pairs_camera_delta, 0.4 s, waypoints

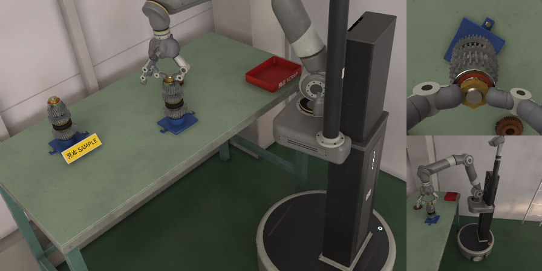R -124 -212 1750, 11 78 61, -93 -14 34, 23, tips 0 -24 157, 30 95 176, 0 22 159, -30 100 175. Base. Camera 1094, -11 -78 -61

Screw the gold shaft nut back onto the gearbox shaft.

position x=+0 y=+1 z=-1 rotation rx=+3.3 ry=+22.7 rz=+17.2 grip=-15 thumb thumb_x=+0 thumb_y=+19 thumb_z=-11 index index_x=+0 index_y=+0 index_z=+0 middle middle_x=+0 middle_y=-29 middle_z=-18 ring ring_x=+0 ring_y=+0 ring_z=+0 | base forward=+0 left=+0 turn_left=+0.0
